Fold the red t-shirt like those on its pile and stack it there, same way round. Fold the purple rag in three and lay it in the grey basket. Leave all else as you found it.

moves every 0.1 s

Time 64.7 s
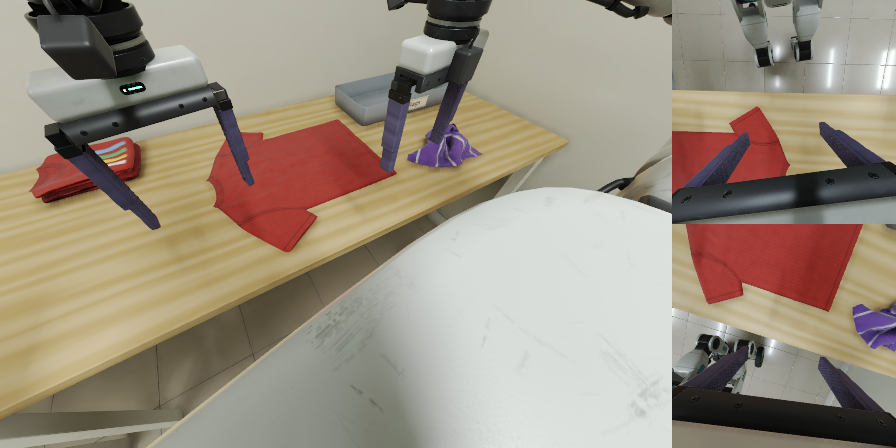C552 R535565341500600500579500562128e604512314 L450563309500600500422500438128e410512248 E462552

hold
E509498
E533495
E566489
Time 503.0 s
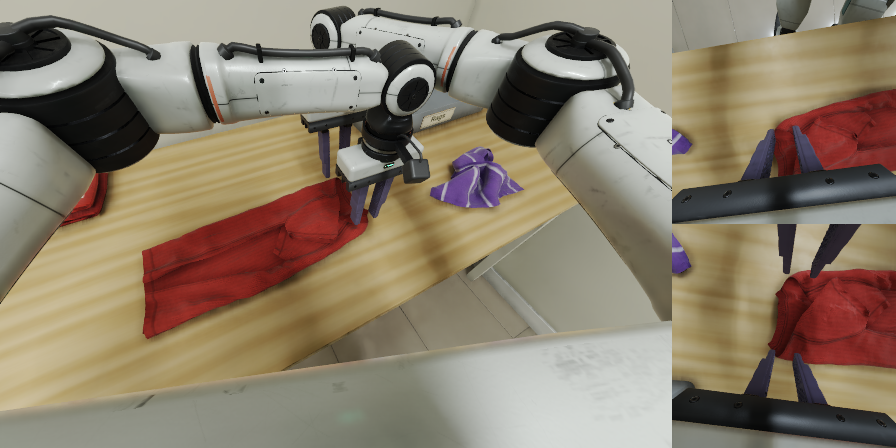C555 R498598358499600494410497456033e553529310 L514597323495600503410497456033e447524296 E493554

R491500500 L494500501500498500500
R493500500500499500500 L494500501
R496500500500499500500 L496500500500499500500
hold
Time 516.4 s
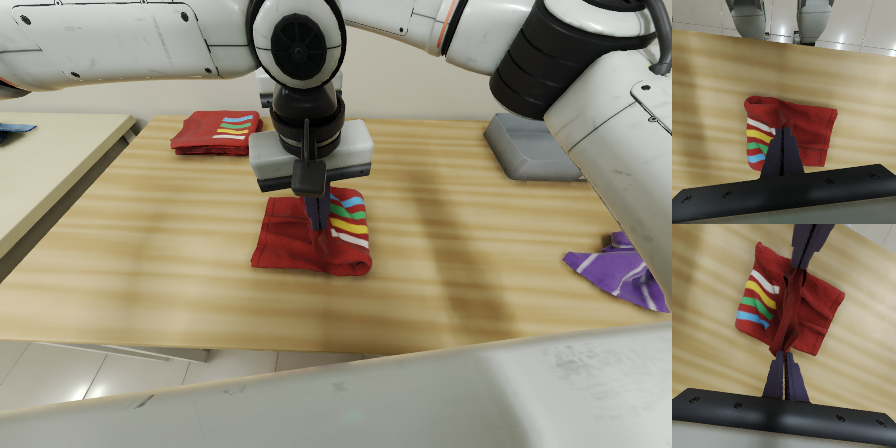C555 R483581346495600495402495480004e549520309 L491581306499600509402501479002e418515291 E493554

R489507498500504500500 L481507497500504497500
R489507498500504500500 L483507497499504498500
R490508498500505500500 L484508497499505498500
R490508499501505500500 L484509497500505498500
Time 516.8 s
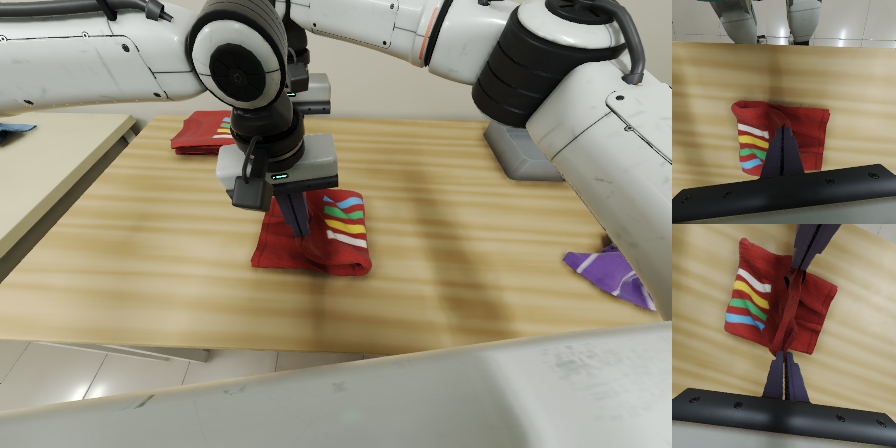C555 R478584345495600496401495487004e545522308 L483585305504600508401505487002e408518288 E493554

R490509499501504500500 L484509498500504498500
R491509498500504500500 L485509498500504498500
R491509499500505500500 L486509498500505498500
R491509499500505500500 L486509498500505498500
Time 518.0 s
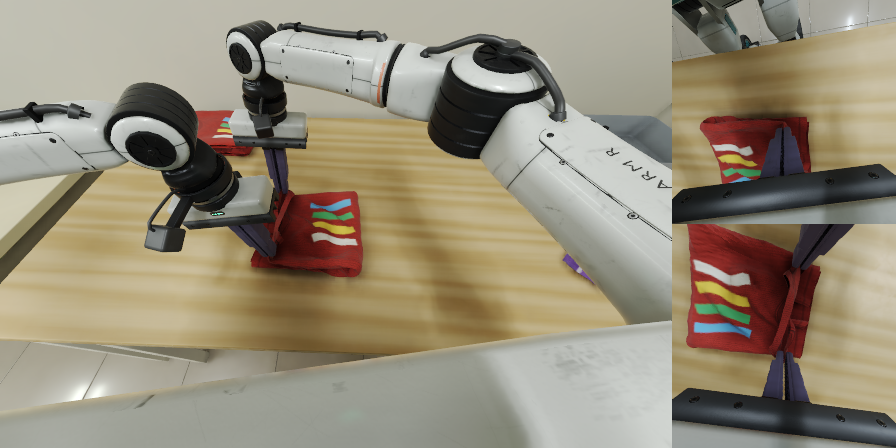C555 R468599344495600497400495501004e536530307 L467599303515599505401515501002e386531275 E493554

R494514499500503500500e493503498 L491514500500503498500
R495513500 L492512499499503498500
R496507500500501500500 L495508499
L499504500500500500500
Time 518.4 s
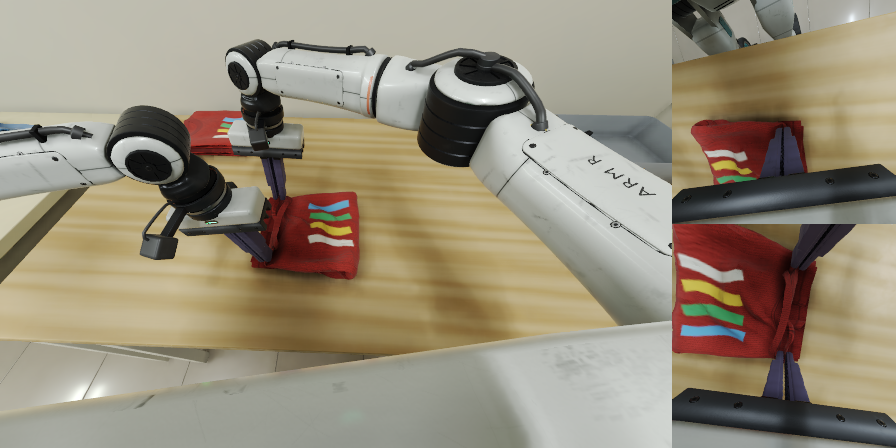C555 R466603344495600497400495503004e533532306 L464603303518598504402517504002e383533272 E493554

hold
L500500499
R500501500
hold
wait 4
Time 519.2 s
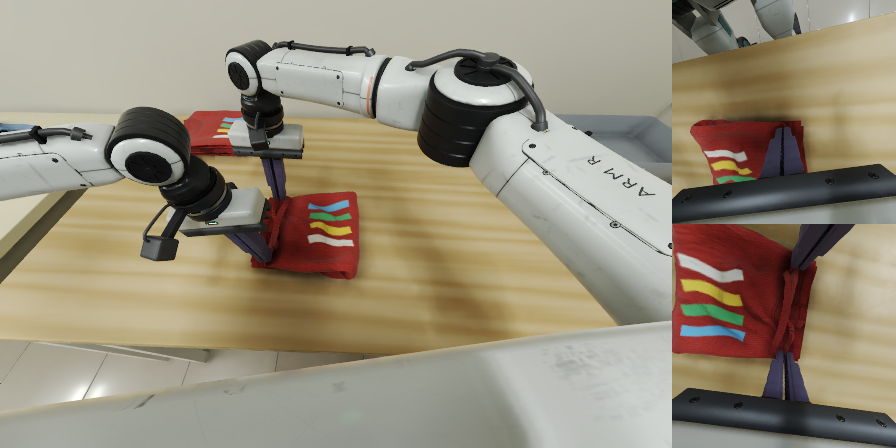C555 R466603344495600497400495504004e533532306 L464604303517598505402517504002e383533272 E493554

R499502500 L498502500
R498503500500500500518 L497503500500500500520
R498503500 L498503500
hold
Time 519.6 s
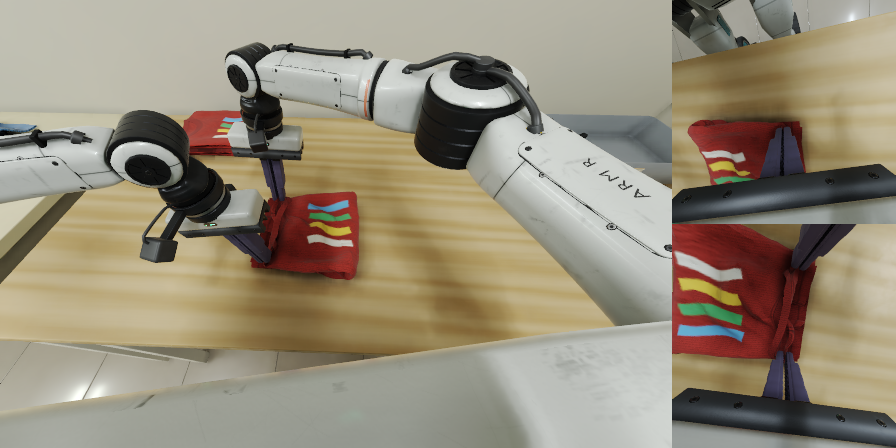C555 R465604344495600497400495504004e532532306 L463604303517598505402517504009e382534271 E493554

hold
hold
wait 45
R499500500 L499500500
R496501500500500501500 L496501500
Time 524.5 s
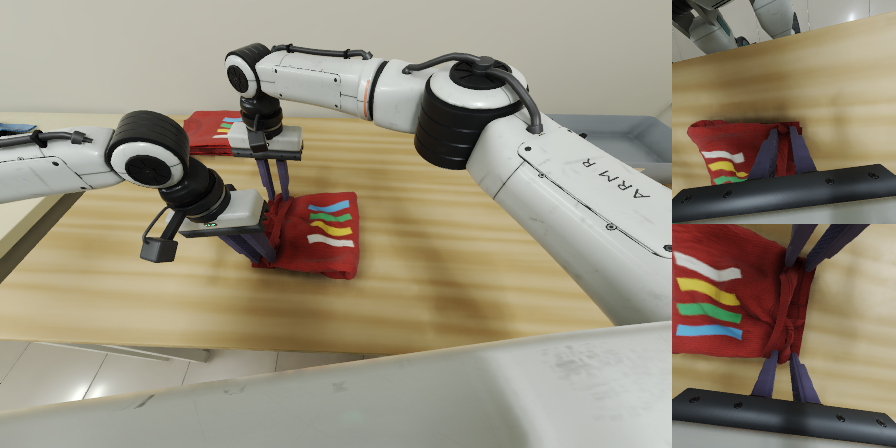C555 R465604344495600497400495504022e532532306 L463604303517598505402517504022e382534271 E493554

R492502500500500502500 L492501500
R491502500500500503500 L491501501
R491501500500500503500 L491501501
R492500501500500503500 L492501501
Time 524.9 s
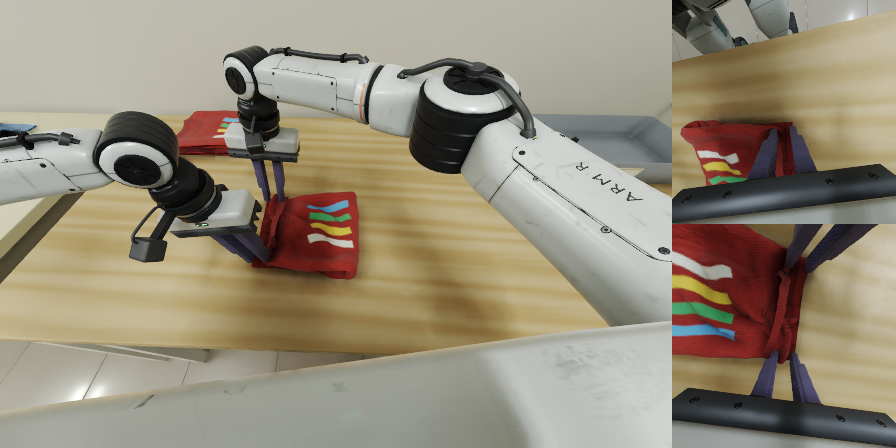C555 R462605344491600497400491504022e530534305 L460605303517598505402517504022e380534269 E493554

R492500500500500503500 L492501500
R493501500501500503500 L493501500
R494501500501500503500 L495500500
R495500500500500503500 L495500501
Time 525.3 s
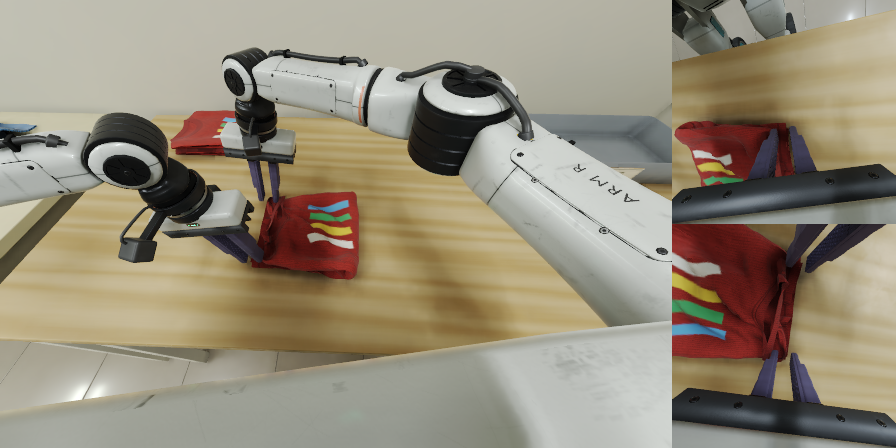C555 R458605344487599497401487503022e531534305 L457605303517598505402517504022e378534266 E493554

R495500500500500503500 L495500501
R496497500500500503500 L496497500
R497494500 L497493500500500501500
R497489500500500502500 L498489500500500502500
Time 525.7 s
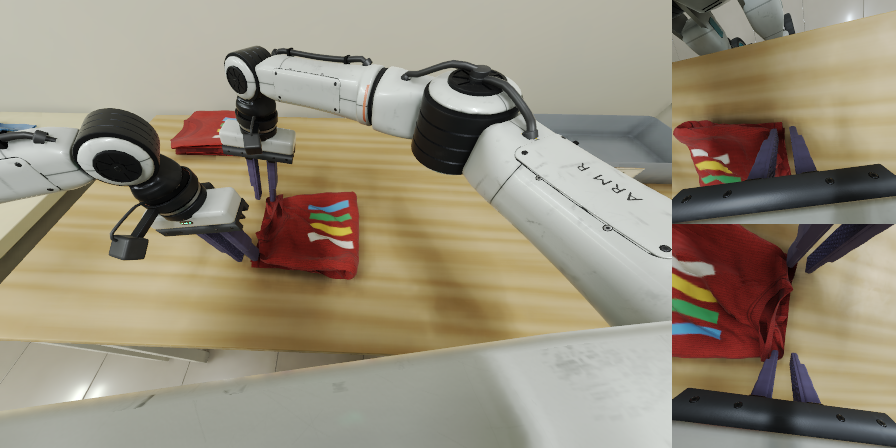C555 R457604344483599497401483504022e532534306 L455604303517598505401517504022e377534265 E493554

R497485500500500503500 L498485500500500502500
R499481501500500503500 L498481500
R499481500500500502500 L499481500500500501500
R499488500 L499489500
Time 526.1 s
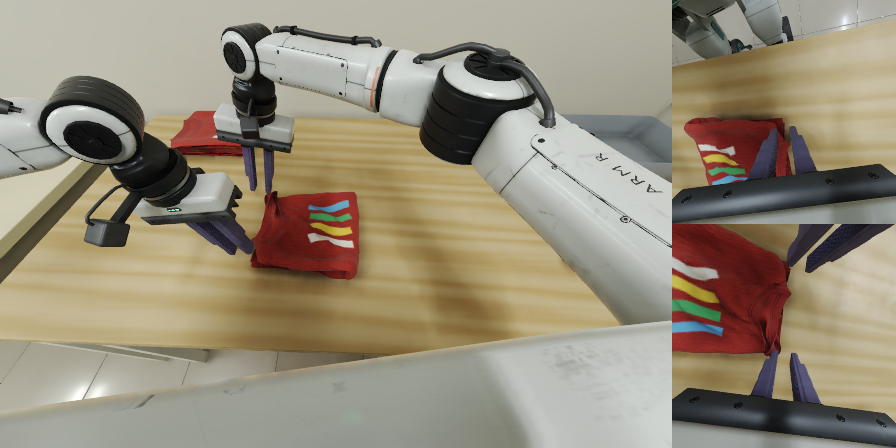C555 R456596344479598497402479504022e534531306 L454596303515599505401514504022e377530266 E493554

hold
L500500500
hold
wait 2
R510498497501500500497 L496498501
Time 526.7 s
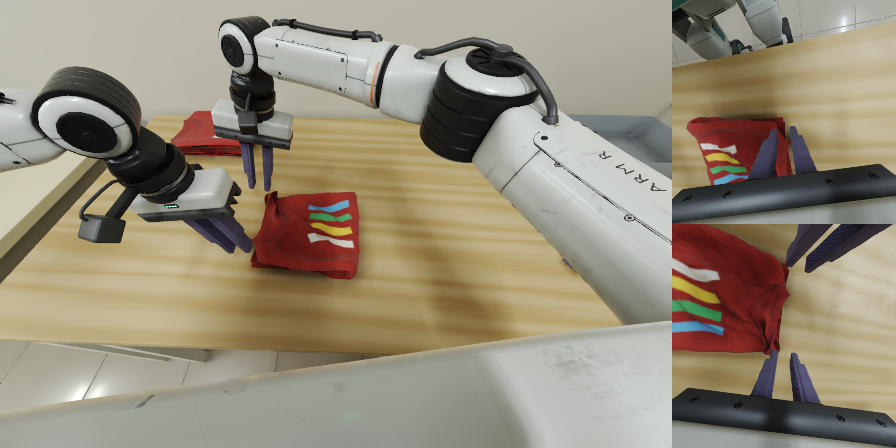C555 R456595344479598497402479503022e534531306 L454595303514599505401514504022e378530266 E493554

R520497495501500499494e525493508 L493497501
R524497495501501498500e527490506 L492496501
R522498495501501498491e524494505 L491496501
R519499496501500498500e519498504 L491497501
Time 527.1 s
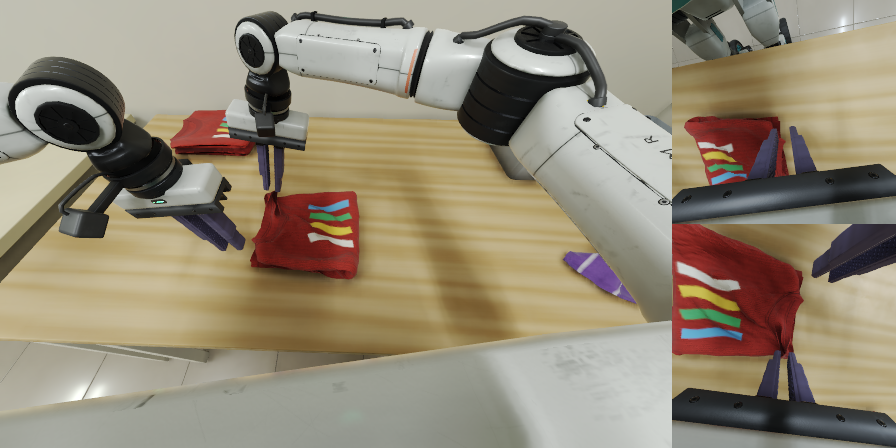C555 R465594342481598500402481504013e545527309 L451593304514599505401514504022e376529263 E493554

R518500497501500498500e515497503 L492497501
R516504497 L492497501
R515507497 L491496501
R514511497 L492496501
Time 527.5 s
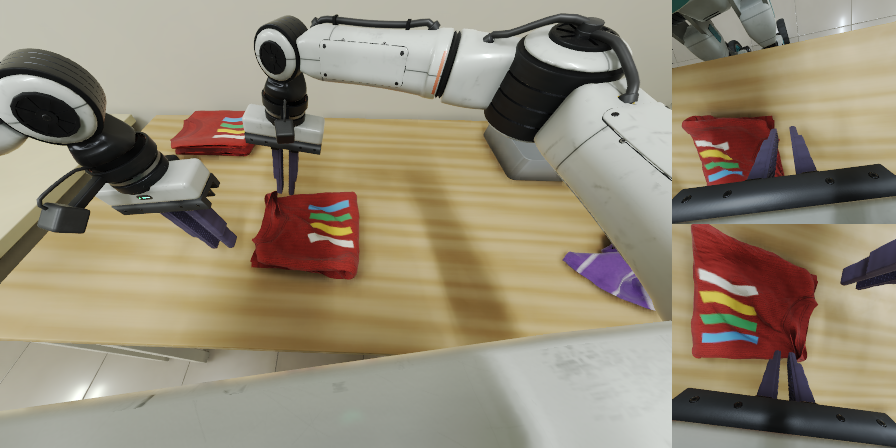C555 R472595340483599501402483504013e553527310 L447592304515599505401514504022e374529260 E493554

R513513498 L492497501
R510514498 L491497501
R506513499 L491496501
R503512500 L492496501
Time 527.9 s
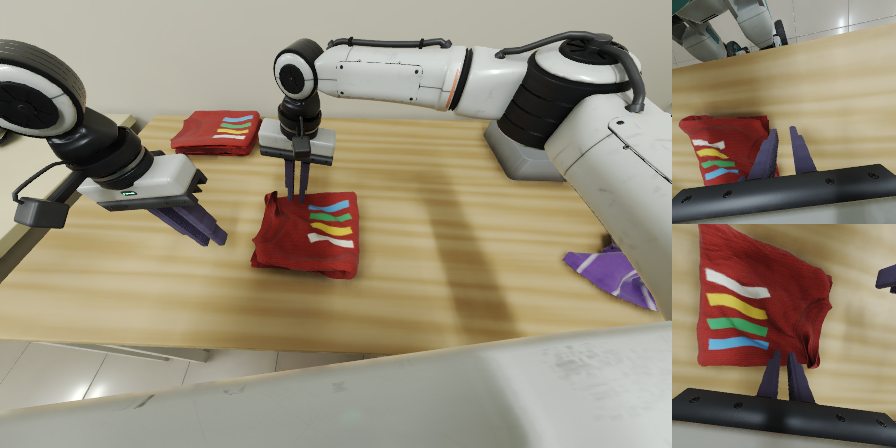C555 R476601340483599501402483504013e557530311 L443590304515599505401514504022e372529258 E493554

R501510500 L492497501
R500508500 L491497501
R500507500500500499506 L492497501
R499504500500500498500 L495498501
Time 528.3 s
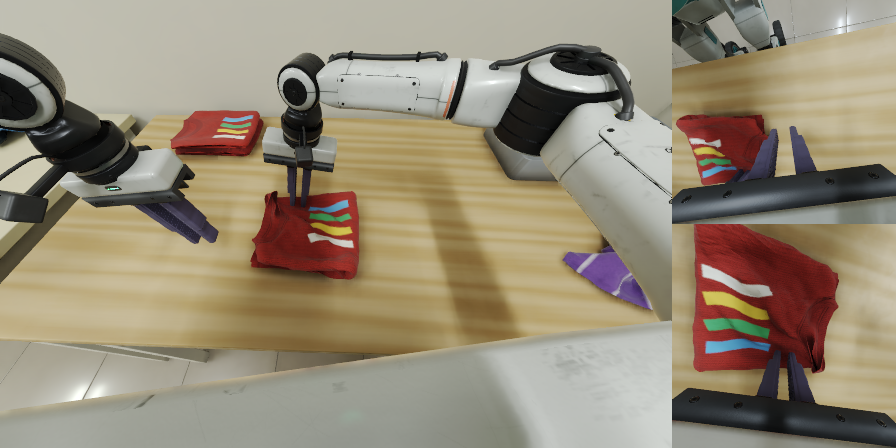C555 R477605340484599501401484504013e557532311 L440589305515599505401514504022e371529255 E493554

R497501500500500497512
R496500500500500497500
R496500500500500497514
R497500500500500498500
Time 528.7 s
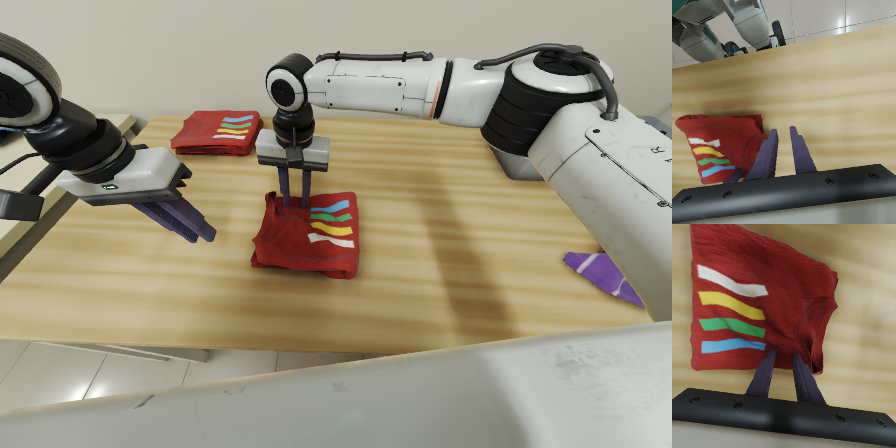C555 R475605340488599501401488504031e553532310 L439589305514599505401514504022e371529255 E493554

R497500500500500498506
R497501501
R496501500500500499507
R496500500500500499500
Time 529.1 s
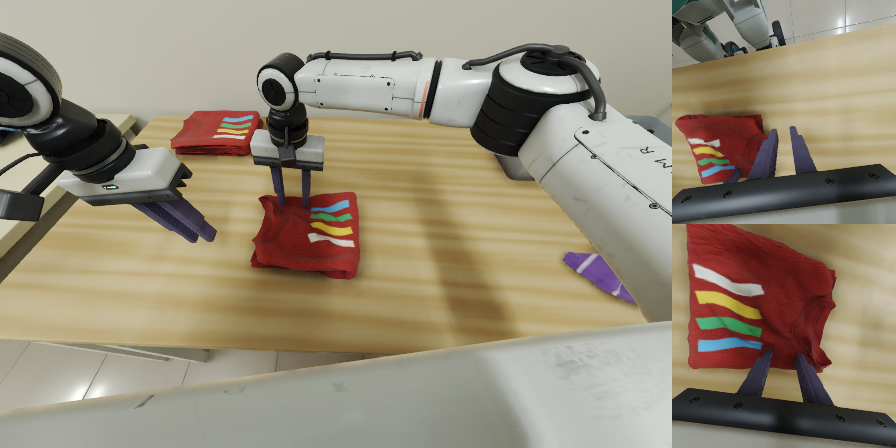C555 R474605340490600500401490504044e549532310 L439589305514599505401514504022e371529255 E493554

R497500500500500499506
R496500500500500499500
R496500500500500499506
R496500500
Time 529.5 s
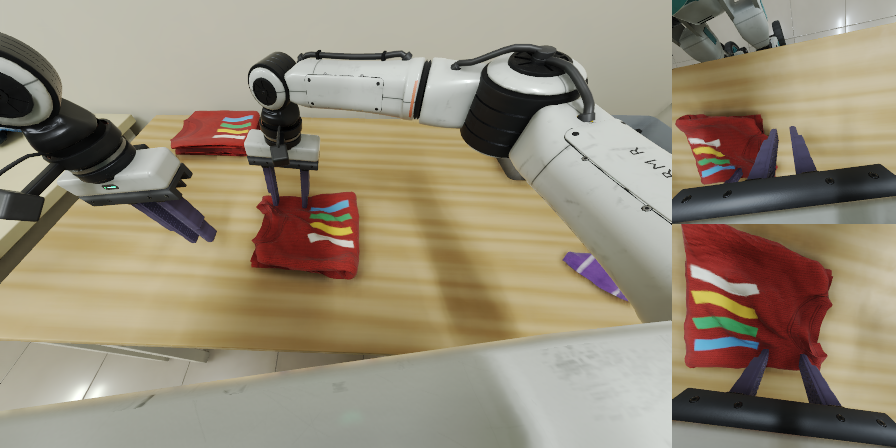C555 R472605340492600500400492504056e546532310 L439589305514599505401514504022e371529255 E493554

R497500500500500499506
R497501500
R496501500500500500506
R496500501500500500500
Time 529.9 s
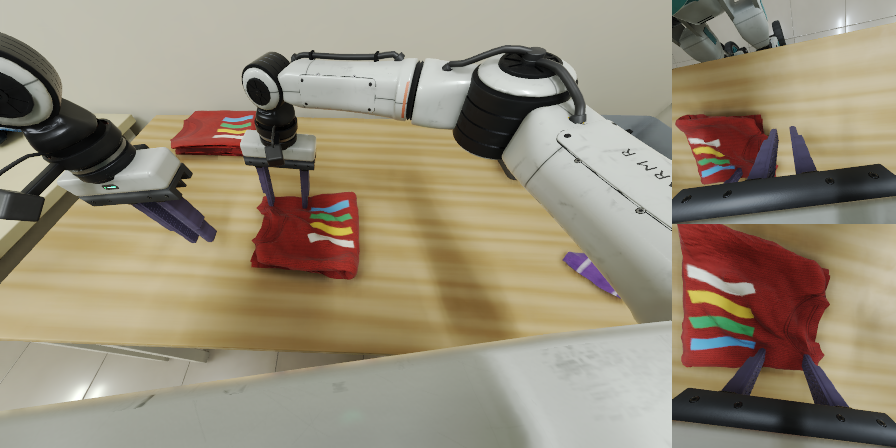C555 R471605340493600500400493504068e544532309 L439589305514599505401514504022e371529255 E493554

R497500501500500500506
R496500500e495495499
R496500500500500499506e493496498
R496500500
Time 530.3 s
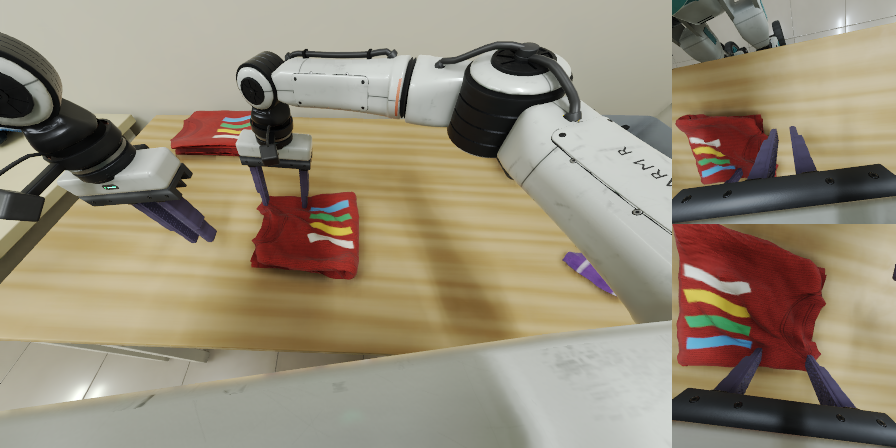C555 R469605340494600500400494504080e541531308 L439589305514599505401514504022e371529255 E493554

R497500500
R498499500
R499496500
R500490500
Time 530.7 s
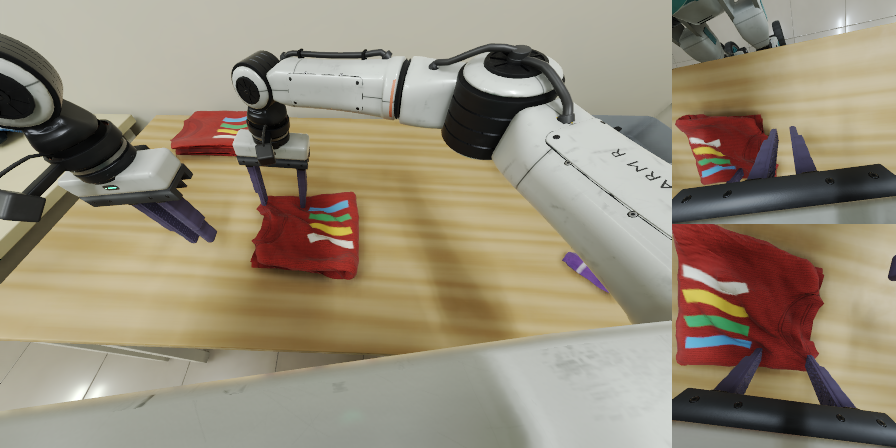C555 R468605340494600500400494504080e540531308 L439589305514599505401514504022e371529255 E493554

R501483500
R505475500
R508471500
R507480500
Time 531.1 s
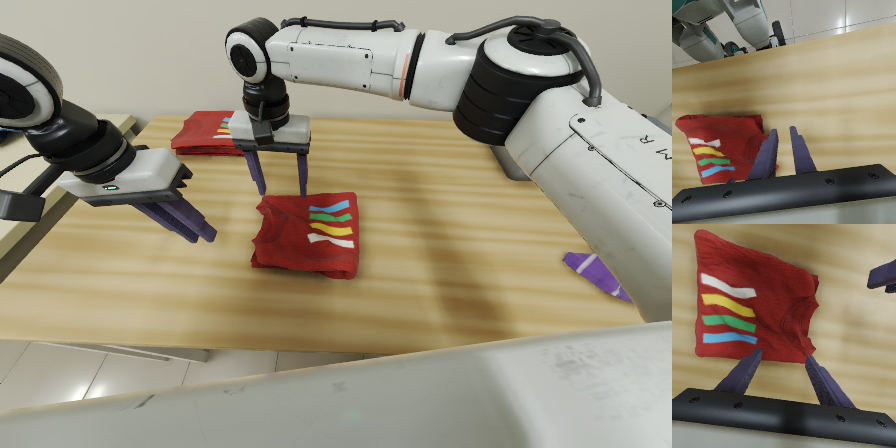C555 R470596340494600500400494504080e543526308 L439589305514599505401514504022e371529255 E493554

hold
L500500500
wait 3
R500500500
hold
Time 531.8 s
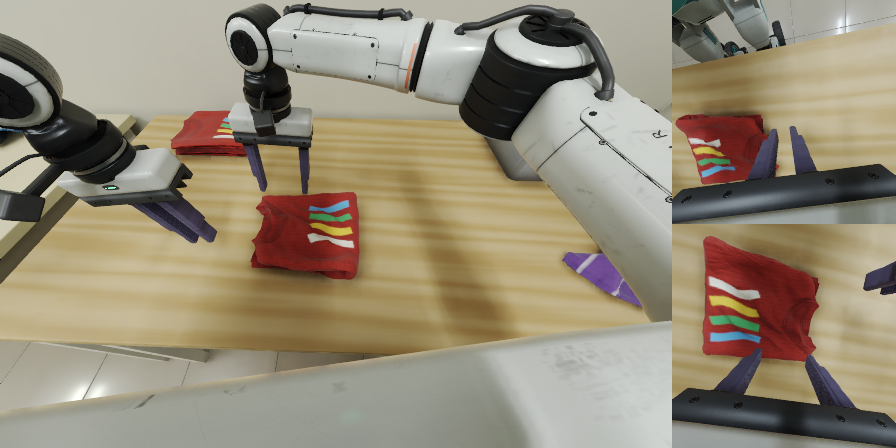C555 R471593340494600500400494504080e543526308 L439589305514599505401514504022e371529255 E493554

L501500500
hold
hold
hold
R507493500500504500500 L500499500500500501506
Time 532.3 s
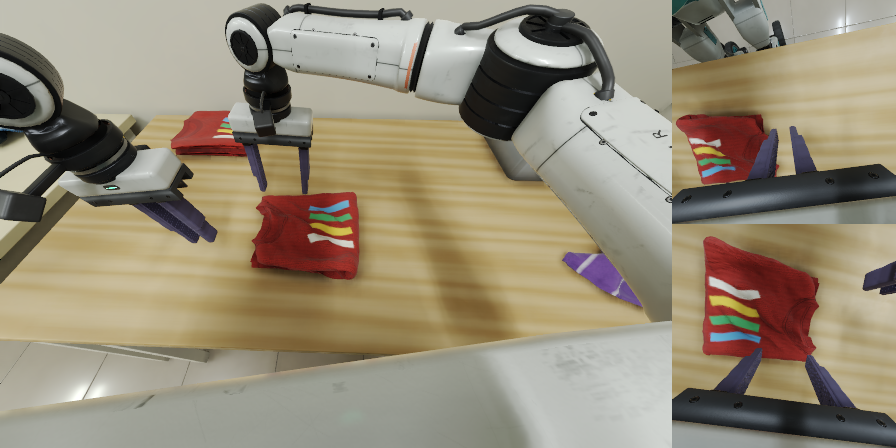C555 R471593340494600500400494504080e543526308 L440589305514599505401514504022e371529255 E493554

R514486500500508500500 L501498501499500501512
R517484500500509500500e517487501 L503498501
R518486499499509499500 L504499500499500501514
R519488499499509499500 L505499500
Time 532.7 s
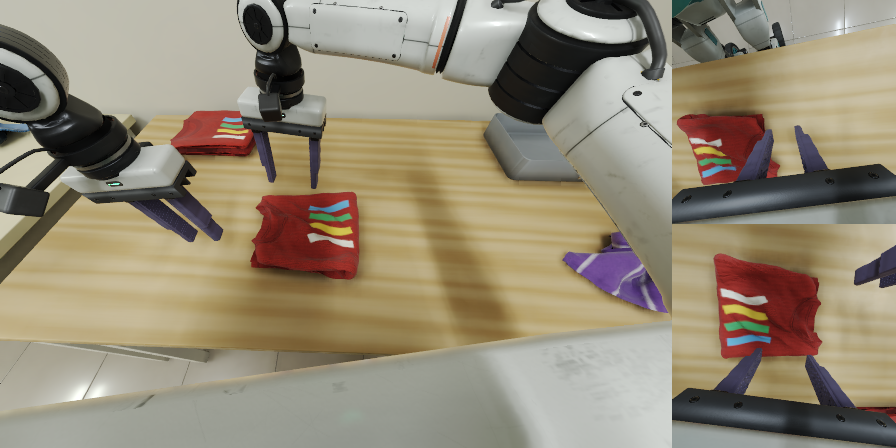C555 R478587339495600501402495517080e550521309 L441588305513599504401513503040e372528257 E493554

R521490500499509500500 L506499500499501501512
R523492499499512500500 L509500500499500501500
R524494498499515499496 L514501501499500502513e509495514
R525495497499516499500 L520502501499500502500e514492519
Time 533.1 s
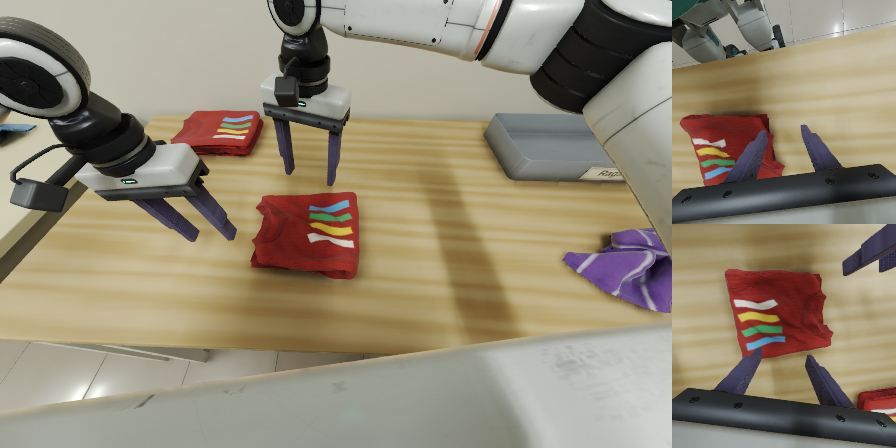C555 R486583339495600501405495532080e560519309 L444588305512599502401511503062e375527262 E493554

R526495497499516499495 L526501501498500502512e517494523
R527495496499516499500 L530501501498500502500
R528496495499516499500e527494495 L534503501498500502513
R530496495500516499500e527493494 L536503501499500502500
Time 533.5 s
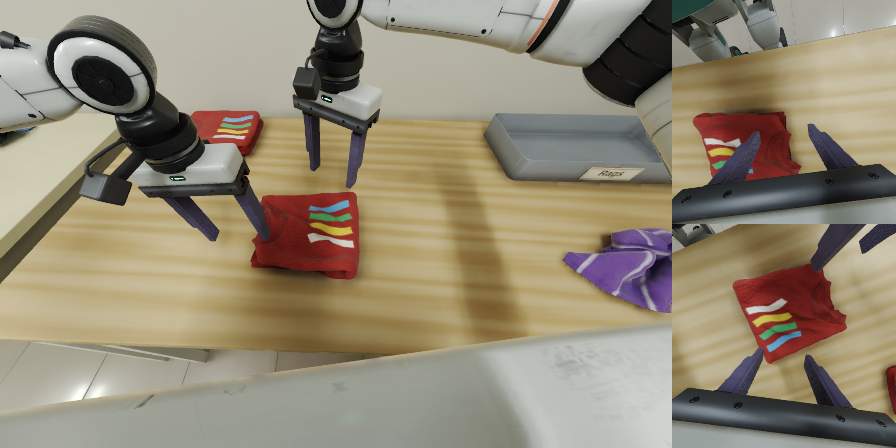C555 R499581337496600501418496557075e572516308 L458589306508600499400508503090e385525274 E493554

R531495494500516499496e529493492 L537503501499500501512
R532496492499516500500 L536503501499500501500
R533496492499515500500 L534504501498501502512
R534497492499515499500 L531504501
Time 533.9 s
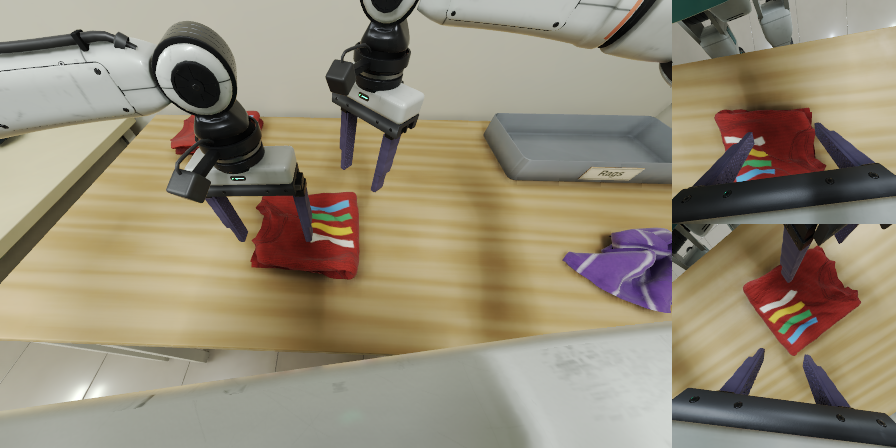C555 R514579334496600502434496575071e585514303 L473591306504600497400504504114e399524285 E493554

R535497491499516499496 L527505500499500501512
R536497489499516499500 L519505500499500502500
R537497489499516499500e531497482 L513506500499500502500
R539498488499516499500 L508509500
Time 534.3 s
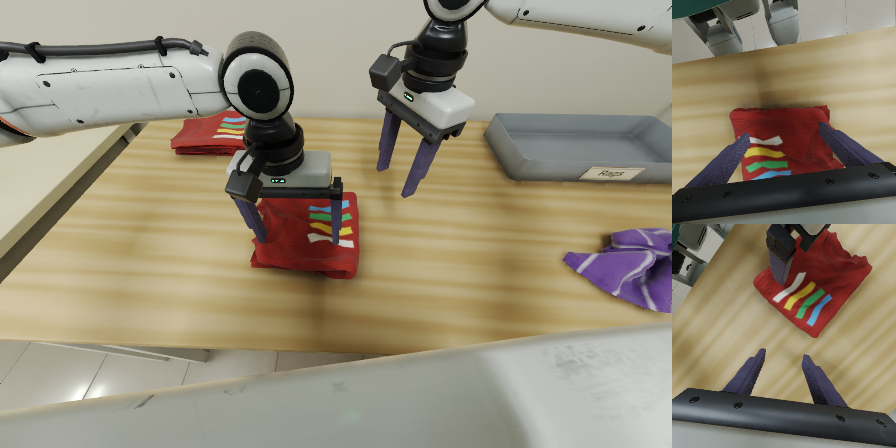C555 R527578330497600502451497587067e599514297 L482592306502600495400502504126e409525290 E493554

R540498488499516499497 L504512500
R541498488499516499500 L503516500
R542498487499516499500 L502518500
R544499486499516499500 L501518500e501506501
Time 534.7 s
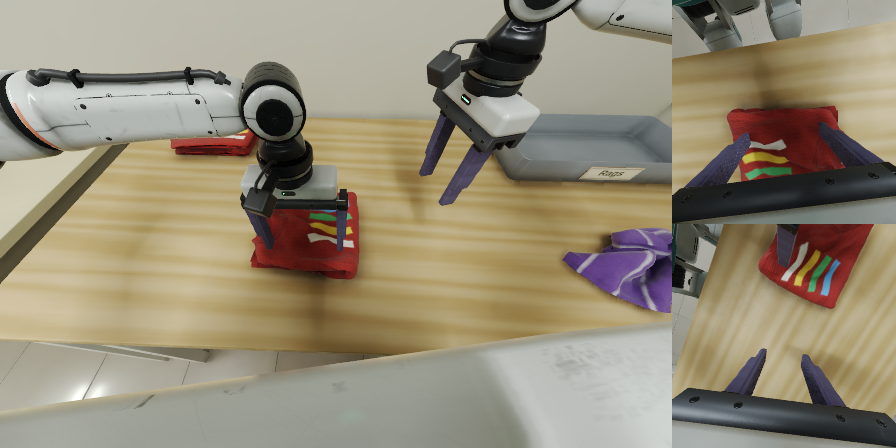C555 R548577324498600501478498597064e614516286 L484599306501600495400502504126e411528291 E493554

R545499486499516499496 L501516500
R546499485499515499500 L500512500
R544499486499514499500 L500509500
R527500491499509499500 L500507500
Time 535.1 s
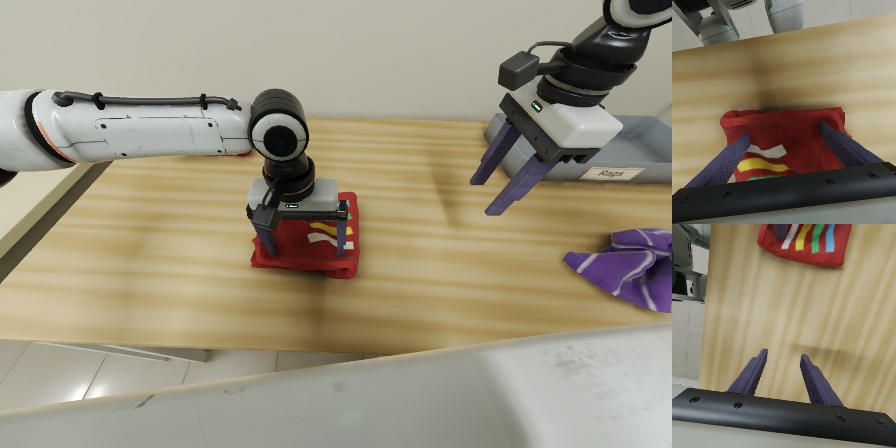C555 R568576317499600501501499600060e626522271 L484605306502600495400502504126e411530291 E493554

R509500497 L500505500
L499503501
hold
L500501500
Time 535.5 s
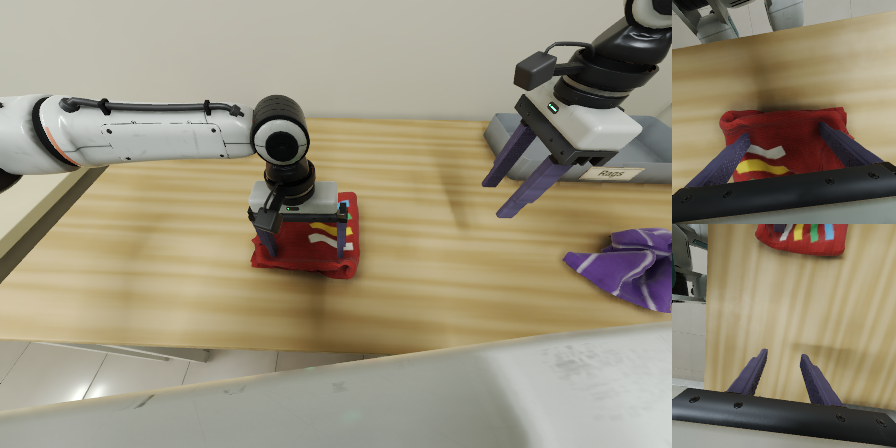C555 R570576316500600500503500600060e627522269 L484607306501600495400502504126e411531291 E493554

hold
hold
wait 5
L497501497
L493501493
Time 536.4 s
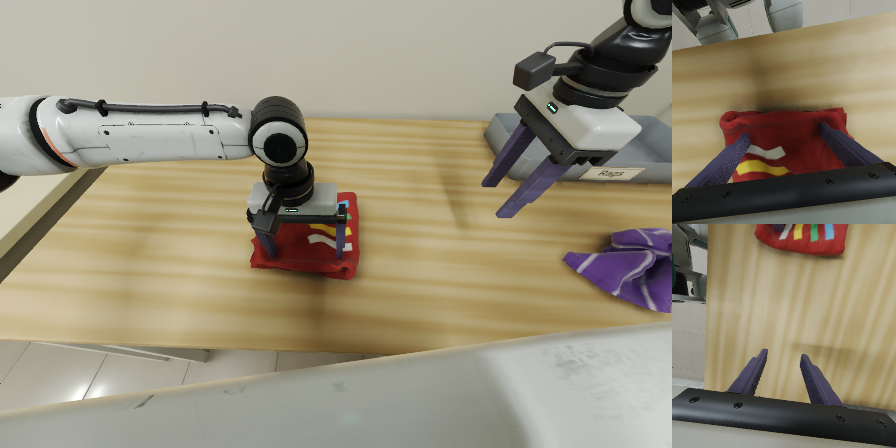C555 R570576316500600500503500600060e627522269 L483607305501600495400502504126e410531291 E493554

L492501492
L492501492
L492501492
L491501491
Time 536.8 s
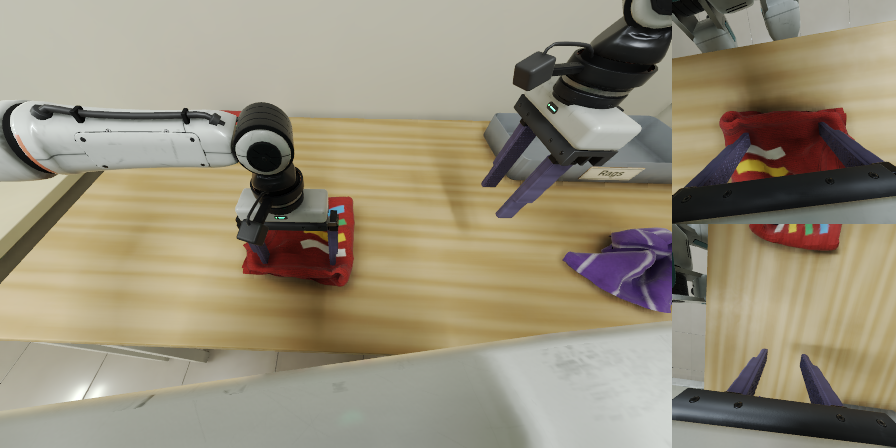C555 R570576316500600500503500600060e627522269 L480607302501600495400502504126e407531289 E493554

L491501491
L492501492
L492501492
L492501492
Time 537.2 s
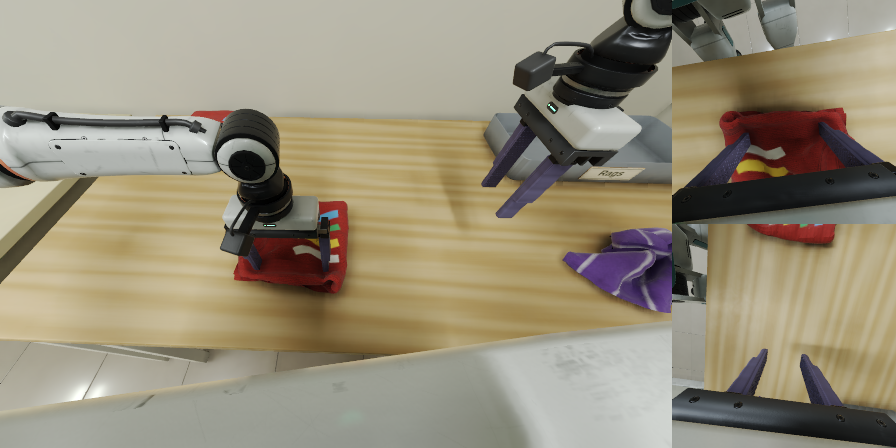C555 R570576316500600500503500600060e627522269 L477607299501600495400502504126e403531287 E493554

L495501495
L498501498
hold
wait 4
L495501495499500500500
